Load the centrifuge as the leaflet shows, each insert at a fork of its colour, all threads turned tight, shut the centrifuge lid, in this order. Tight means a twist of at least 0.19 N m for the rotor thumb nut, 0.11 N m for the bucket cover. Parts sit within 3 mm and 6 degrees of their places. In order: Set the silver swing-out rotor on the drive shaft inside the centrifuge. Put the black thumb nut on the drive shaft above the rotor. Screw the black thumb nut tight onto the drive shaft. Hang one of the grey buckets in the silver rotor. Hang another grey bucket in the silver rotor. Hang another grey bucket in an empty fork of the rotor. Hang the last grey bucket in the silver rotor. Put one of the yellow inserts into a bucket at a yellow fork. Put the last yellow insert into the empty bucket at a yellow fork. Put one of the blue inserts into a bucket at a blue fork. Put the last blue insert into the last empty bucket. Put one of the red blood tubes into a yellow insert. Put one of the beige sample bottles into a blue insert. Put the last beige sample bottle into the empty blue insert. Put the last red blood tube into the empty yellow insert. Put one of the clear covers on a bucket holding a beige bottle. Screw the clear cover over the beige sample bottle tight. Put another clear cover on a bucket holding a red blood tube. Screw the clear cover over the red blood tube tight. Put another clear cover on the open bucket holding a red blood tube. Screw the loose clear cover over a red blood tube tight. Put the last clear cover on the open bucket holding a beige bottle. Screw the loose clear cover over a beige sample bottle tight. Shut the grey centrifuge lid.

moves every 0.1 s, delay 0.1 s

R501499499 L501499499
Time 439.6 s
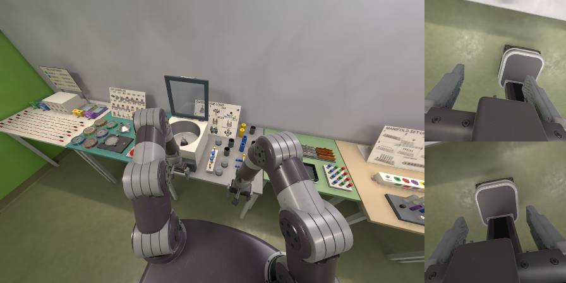C548 R536691326500600501597500475094e541568304 L453692356500600499597500474094e457569332

R505500496 L497498495500497500500
R511501492 L491495489500494500500
R522503486 L483492481500488500500
R533505480 L475489473500482500500
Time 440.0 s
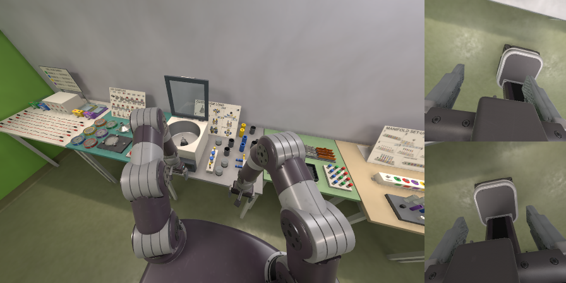C548 R539692324500600500597500475094e543568303 L451691353500600499598499481094e455568330

R541506476 L470487468500478501500
R545507473 L467487465500477501500
R547508472 L466487465500476500500
R547508472 L466487465500476500500
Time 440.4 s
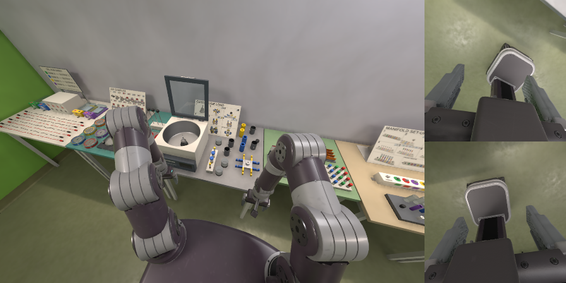C548 R557695314500600501597500475094e555569304 L437685340501600500599499514094e446562322

R546507472 L465486465500476501500
R546506473 L465486464499476501500
R545507470 L465486463499476501500
R542508467 L465487464499476501500
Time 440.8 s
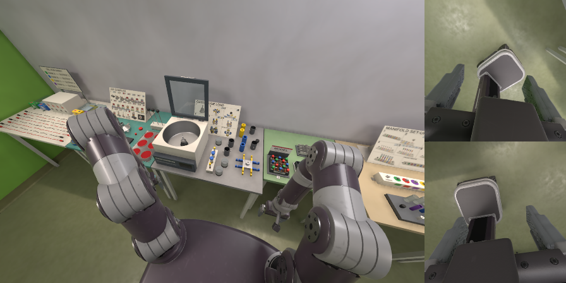C548 R578699302500600501597501475094e574572300 L422680325501600500587499549094e435557310

R536508462 L465487464500476501500
R528508456500501500500 L465486464500476500500
R520508451e549512478 L466486465499477500500e494496484
R513508448499502499500e547514473 L467487465499477501500
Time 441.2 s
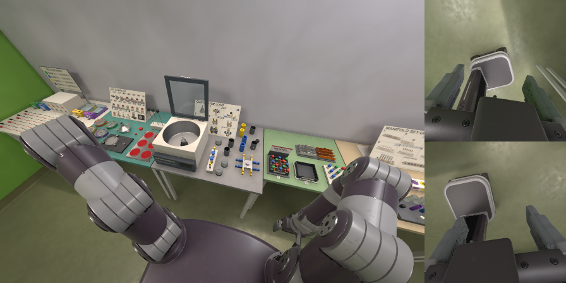C548 R592703285499600501597502474094e594575289 L407674311501600501565498576094e428553297

R510508449499503499500 L472490471499481501500
R508508452499503499500 L479493479499487501500
R505506460499503499500 L488495488499492501500
R503504472 L495498495
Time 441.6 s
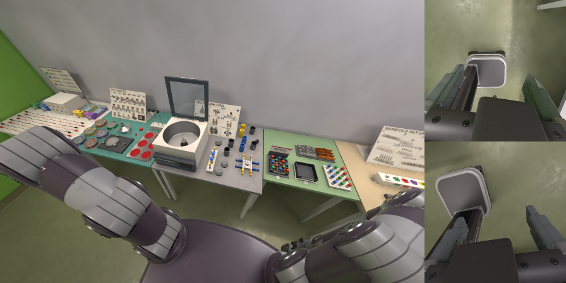C547 R596707264499600501596501470094e612582273 L397671300500600501544499590094e424552288

R503502485499501499500
hold
hold
R500500500
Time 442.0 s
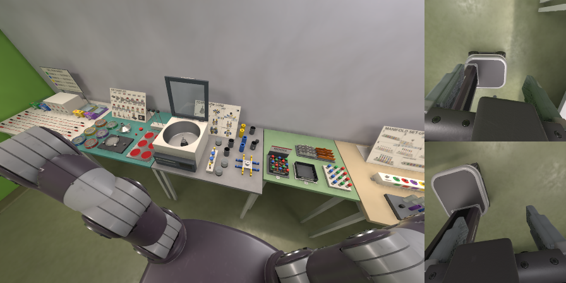C547 R597708258500600500595500469094e616584263 L396671300500600500542500591094e424552288

L500499500
B502501501
B508502504
B516504509
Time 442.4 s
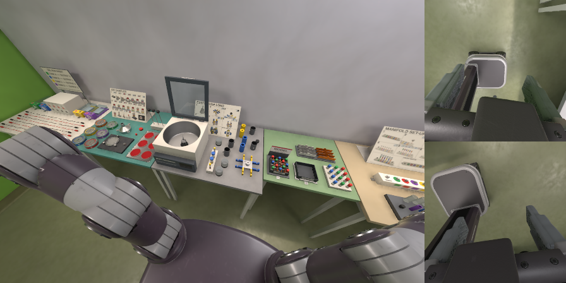C547 R597708258500600500595500469094e616584263 L396671300500600500542500591094e425551288

B525506513
B532508517
B539511521
B546513525
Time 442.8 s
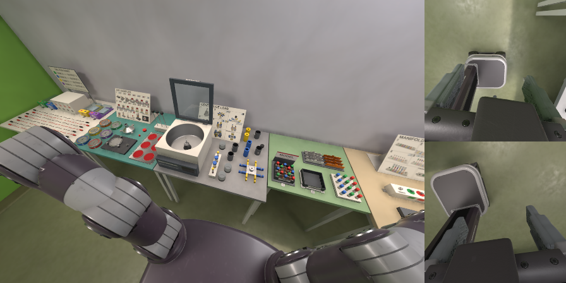C547 R597708259500600500595500469094e616584261 L396671300500600500542500591094e425551287

B551514528
B555515531
B560517533
B564518534
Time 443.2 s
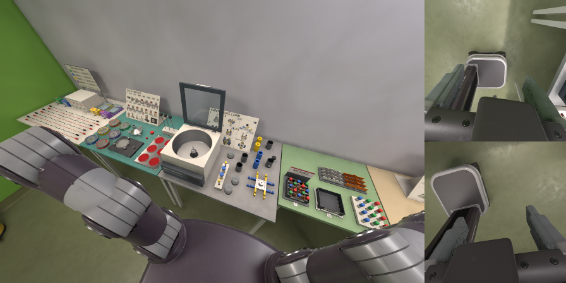C547 R597708258500600500595500469094e616584259 L396671300500600500542500591094e425551286

B566518535
B566519537
B567519537
B566519536
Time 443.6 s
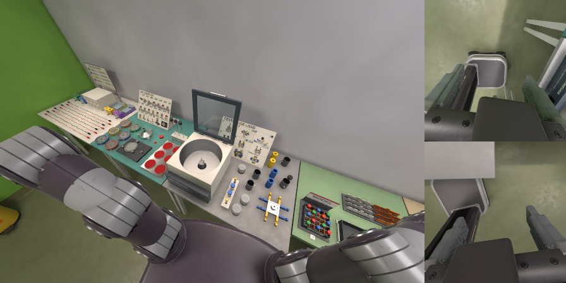C548 R597708258500600500595500469094e616584257 L396671299500600500542500591094e425551285

B565518535
B562517534
B558516532
B554515529
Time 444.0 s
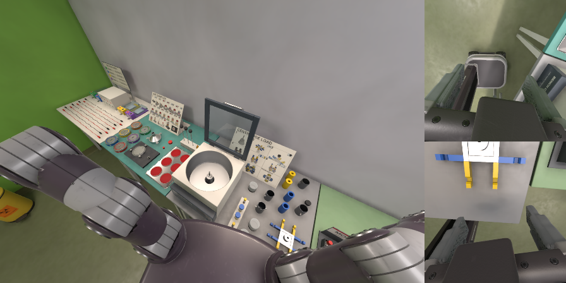C548 R597708258500600500595500469094e616584258 L396671299500600500542500591094e425551285

B549513526
B542512523
B535510520
B529508516
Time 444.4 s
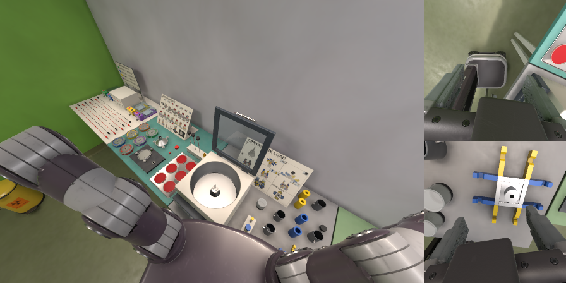C548 R597708257500600500595500469094e616584259 L396671299500600500542500591094e425551285

B521505512
B513503507
hold
hold
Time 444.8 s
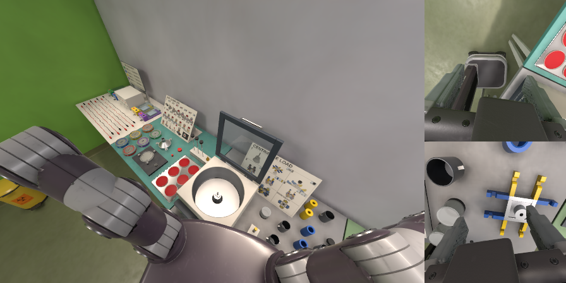C548 R597708257500600500595500469094e616584261 L396671299500600500542500591094e425551286

hold
hold
hold
hold
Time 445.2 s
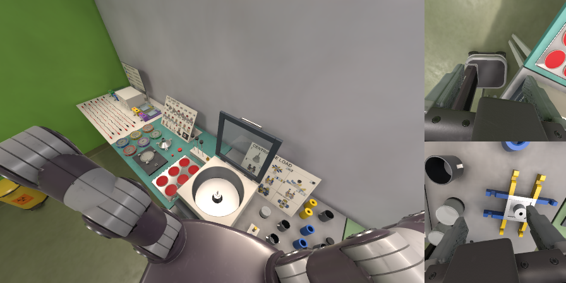C547 R597708258500600500595500469094e616584264 L396671300500600500542500591094e425551288

R503503495500504500500
R506508486500509500500
R510515477500515500500
R513522471500519500500
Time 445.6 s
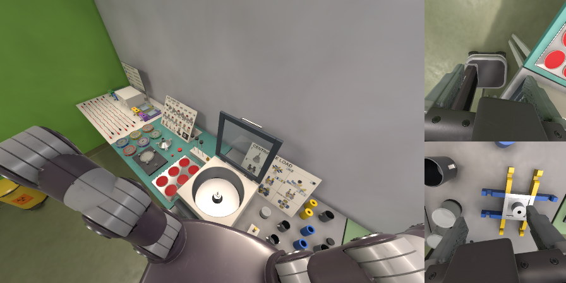C548 R599711254500600500592500460094e618586258 L397671299500600500542500591094e425551287

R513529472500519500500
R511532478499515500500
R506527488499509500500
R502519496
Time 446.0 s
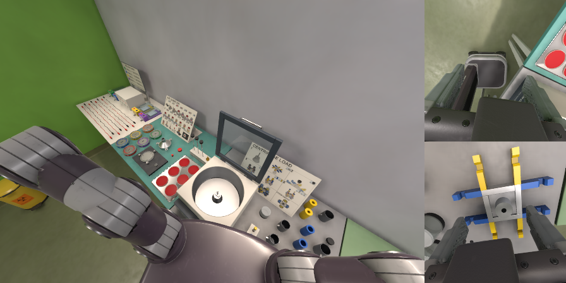C547 R604723243499600500579501439094e623598243 L396671300500600500542500591094e424551288

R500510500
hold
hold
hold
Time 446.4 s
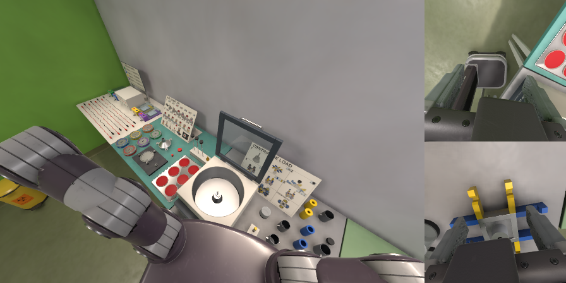C547 R604727243500600500578500438094e624603241 L396671300500600500542500591094e424551288

hold
R497496496
R492491490
R486487484500499500500
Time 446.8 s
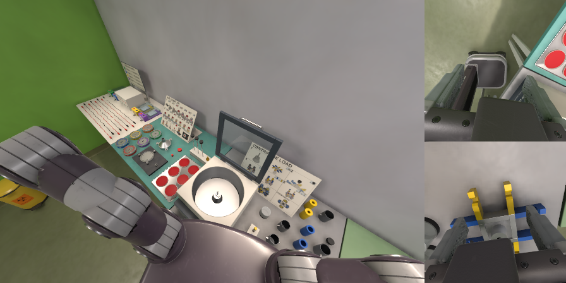C547 R603726241500600500578500438094e623603240 L396671300500600500542500591094e424551288

R482487481
R484496483500499500500
R489506487
R494513493500499500500
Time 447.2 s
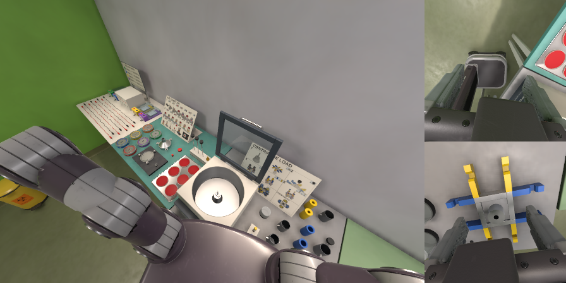C547 R597723234500600501579500439094e620600228 L397671300500600500542500591094e425551288

R497514498
R499509500499500500500
hold
hold
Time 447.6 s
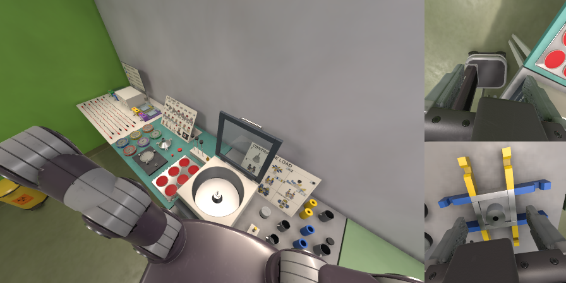C547 R596728233500600500580500440094e619606224 L396671300500600500542500591094e424551288

hold
hold
R501506500
R501513500
R500518500
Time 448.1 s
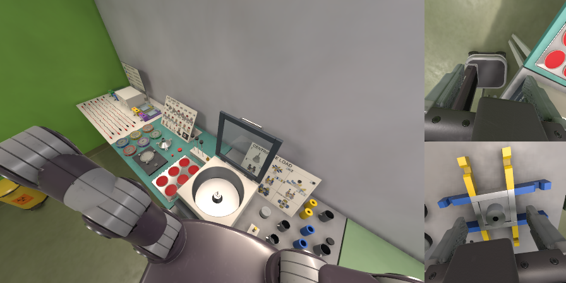C547 R596729232500600500580500439094e619607224 L396671300500600500542500591094e425551288

R499520500
R499518500
R500512500
R500506500
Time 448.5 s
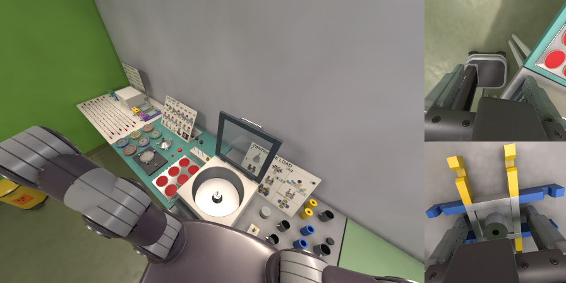C547 R596737232500600500580500439094e619615224 L396671300500600500542500591094e424551288

hold
hold
R500499501500500500460
R500499501500500500460
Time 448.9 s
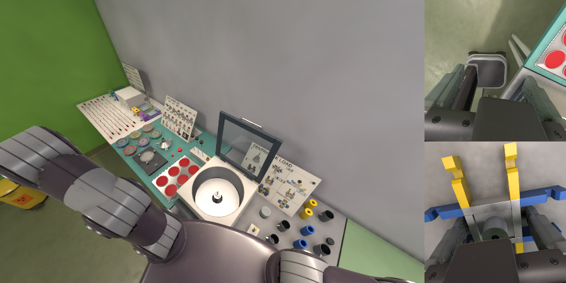C547 R596739232500600500580500439094e619617224 L396671300500600500542500591094e424551288

R500499500500500500460
R500500500500500500460
R500500500500500500490
R500500500500500500490
R500500500500500500490
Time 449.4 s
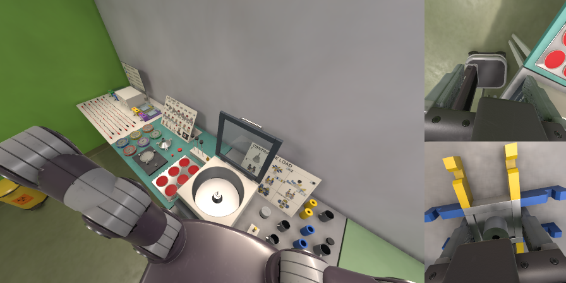C547 R596739232500600500579500439073e619617224 L396671300500600500542500591094e425551288

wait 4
R500492501
R500482502
R501471509
R501461519
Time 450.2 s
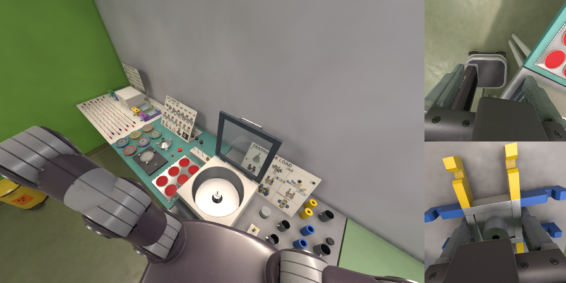C547 R595735233500600500580500439073e619614224 L396671300500600500542500591094e424551288

R502460530
R504464538
R506468543
R507471545
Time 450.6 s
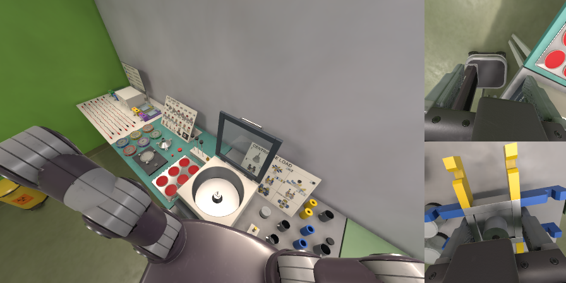C547 R597719245500600500579500439073e621597244 L396671300500600500542500591094e424551288

R507473546
R507475547
R504475548
R501475548
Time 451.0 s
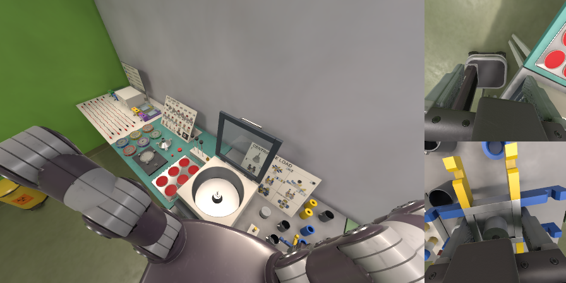C547 R599708265500600500579500439073e613583270 L396671300500600500542500591094e424551287

R495474546500499500500
R488473543
R479473539501500500500
R471473535
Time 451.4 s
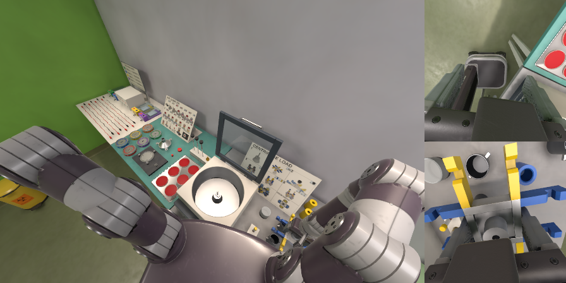C548 R597697285500600499580499440073e597570286 L396671299500600500542500591094e424551287

R464475530e459478518 Le501500500
R460478525500501500500
R457482522
R454485520
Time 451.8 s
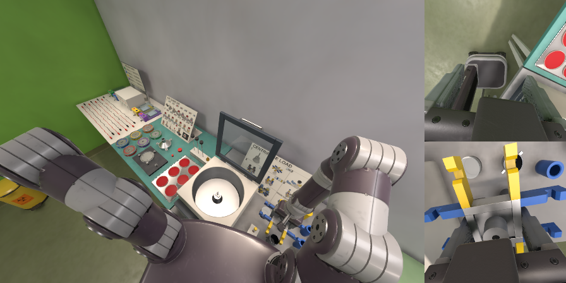C547 R583688297500600500579500439073e578561293 L396672300500600500542500591094e425552287

R453486521500501500500
R453487522
R453489524500501500500e459496499
R453491526500501500500
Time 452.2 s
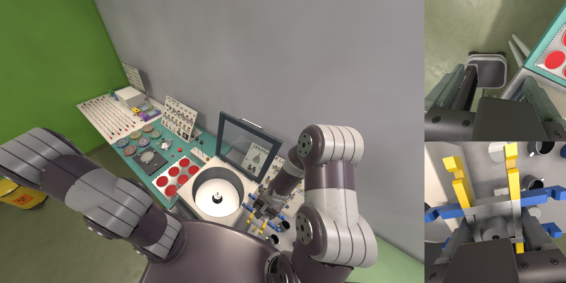C548 R560682307500600500578500437073e560556298 L397672299500600500542500591094e425552287

R454493528501501500500
R454497528501501501500
R455500530501501501500
R456503531501501501500
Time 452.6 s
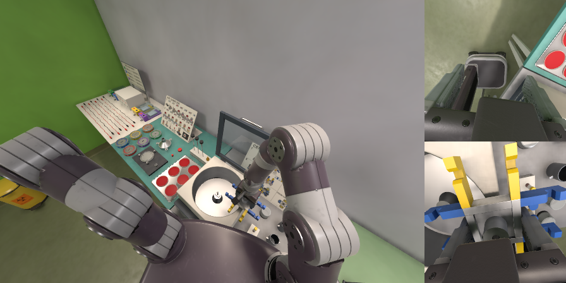C547 R539680318501600499577499436073e544556298 L397671300500600500542500591094e426552287

R457508531501501501500
R458513529501501501500
R463519526501501501500
R470524520
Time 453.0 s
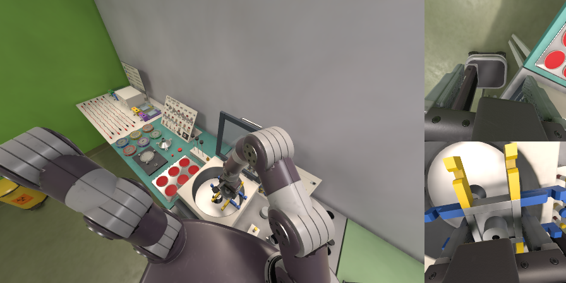C548 R520684331501600499576499435073e532564303 L397671299500600500542500591094e426552287

R482522512
R493517506
R498508502
hold
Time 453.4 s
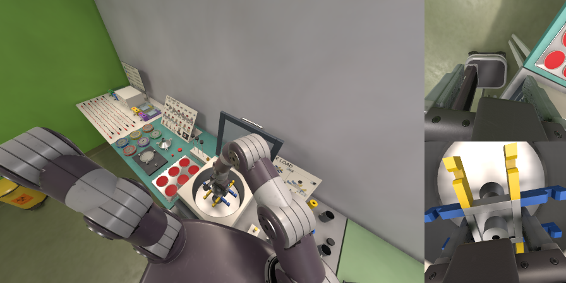C548 R512694337500600500576500434073e526575307 L397671299500600500542500591094e426552287

hold
hold
hold
R501498499
R500500499
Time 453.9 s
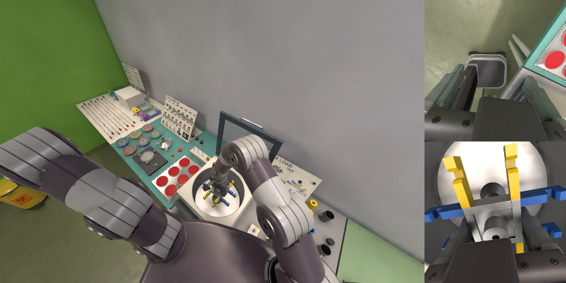C548 R511694337500600500576500434073e526576308 L397671299500600500542500591094e426552287

R497504500501501501500
R496508500
R498511499
R500514499
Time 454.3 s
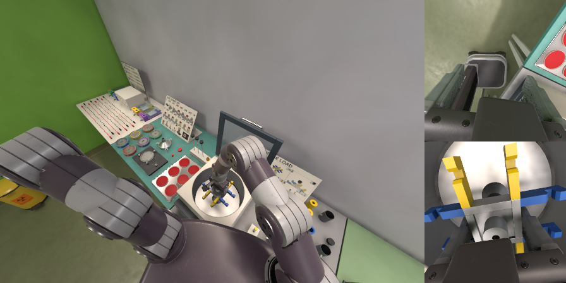C548 R510697337499600501575501434073e525578309 L397671299500600500542500591094e426552287

R501517499
R501519499
R501520499
R501517499
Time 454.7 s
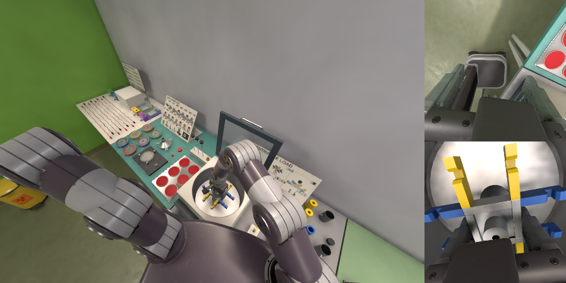C548 R510705337499600500575501434073e523585311 L397671299500600500542500591094e426552287

R501513499
R501507499
hold
hold
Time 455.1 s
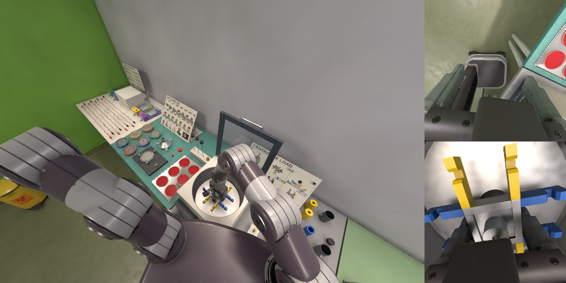C548 R510712337499600501575501434073e523591313 L397671299500600500542500591094e426552287

hold
R501500499500500500515
hold
hold
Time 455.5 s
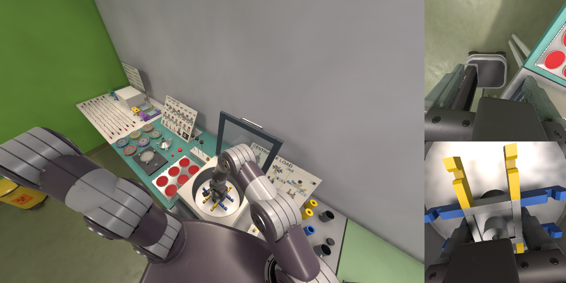C548 R510712338499600501575501434073e523591313 L397671299500600500542500591094e426552287

hold
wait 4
R501498498
hold
hold
